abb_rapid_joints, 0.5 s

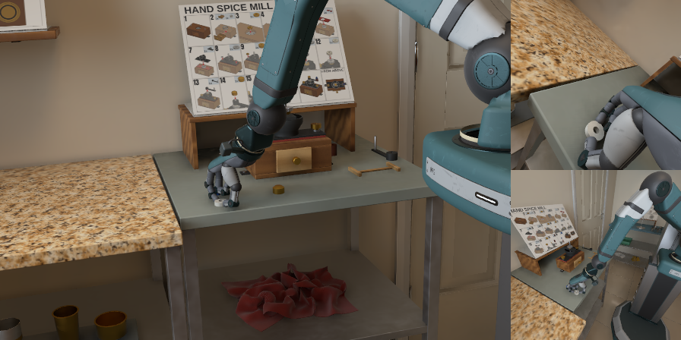R joints 58 49 108 -14 13, 382 -475 836, 12 5 -99, 37 -93 0, 14, tips 17 26 106, 17 66 108, 6 43 74. Torso joints 672. Base. Camera 605 750 1273, -23 -93 -28, -97 25 -5
MoveAbsJ [58.1,48.8,107.9,-14.3,12.7], vmax, fine, tool0;
g_MoveTo 13.6;
Set_thumb [17.2,26.1,106.4];
Set_index [17.3,66.0,107.8];
Set_middle [6.2,43.4,74.4];
Set_torso [671.7];
Set_base [0.0,0.0,0.0];

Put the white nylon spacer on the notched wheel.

MoveAbsJ [58.1,48.9,107.8,-14.4,12.7], vmax, fine, tool0;
g_MoveTo 0.0;
Set_thumb [18.1,31.8,105.0];
Set_index [18.8,58.9,105.9];
Set_middle [6.2,43.5,68.6];
